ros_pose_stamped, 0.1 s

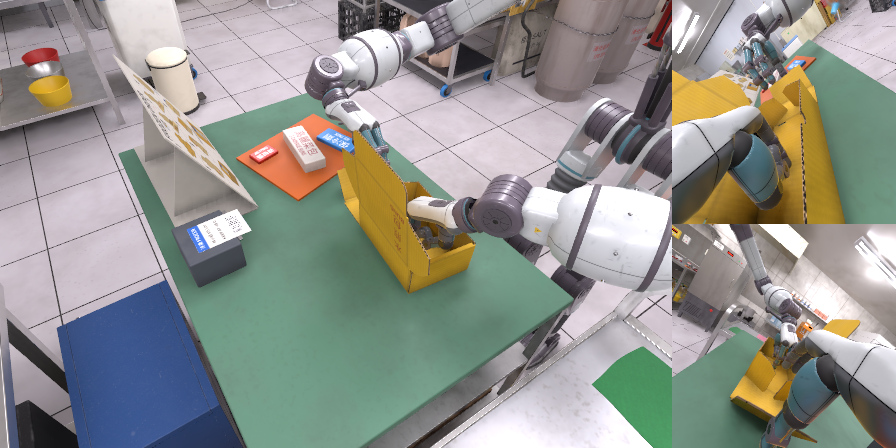R 587 -254 82, 5 50 -86, 8 86 51, 105, tips 21 -14 152, 30 110 155, 6 114 154. L 617 -37 22, 20 -8 -98, -24 96 -13, 0, tips 30 -54 100, 26 -59 153, 8 -55 93. Base. Camera 1068 398 731, -35 -60 -72, -86 52 -1
right_pose: {position: {x: 0.5875, y: -0.2543, z: 0.0816}, orientation: {x: 0.046, y: 0.964, z: 0.262, w: 0.015}}
right_gripper: {position: 0.1053}
right_thumb: {thumb_x: 0.0215, thumb_y: -0.0137, thumb_z: 0.1519}
right_index: {index_x: 0.0300, index_y: 0.1104, index_z: 0.1547}
right_middle: {middle_x: 0.0059, middle_y: 0.1135, middle_z: 0.1544}
left_pose: {position: {x: 0.6168, y: -0.0372, z: 0.0221}, orientation: {x: -0.126, y: 0.986, z: -0.052, w: 0.097}}
left_gripper: {position: 0.0000}
left_thumb: {thumb_x: 0.0301, thumb_y: -0.0543, thumb_z: 0.1000}
left_index: {index_x: 0.0260, index_y: -0.0592, index_z: 0.1527}
left_middle: {middle_x: 0.0081, middle_y: -0.0546, middle_z: 0.0934}
base: {forward: 0.0000, left: 0.0000, turn_left: 0.000}

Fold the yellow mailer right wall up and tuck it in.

right_pose: {position: {x: 0.5897, y: -0.2618, z: 0.0672}, orientation: {x: 0.048, y: 0.975, z: 0.216, w: 0.012}}
right_gripper: {position: 0.1023}
right_thumb: {thumb_x: 0.0218, thumb_y: -0.0141, thumb_z: 0.1520}
right_index: {index_x: 0.0300, index_y: 0.1087, index_z: 0.1547}
right_middle: {middle_x: 0.0055, middle_y: 0.1110, middle_z: 0.1544}
left_pose: {position: {x: 0.6159, y: -0.0345, z: -0.0002}, orientation: {x: -0.126, y: 0.987, z: -0.043, w: 0.093}}
left_thumb: {thumb_x: 0.0300, thumb_y: -0.0548, thumb_z: 0.0997}
left_index: {index_x: 0.0255, index_y: -0.0631, index_z: 0.1542}
left_middle: {middle_x: 0.0080, middle_y: -0.0544, middle_z: 0.0935}
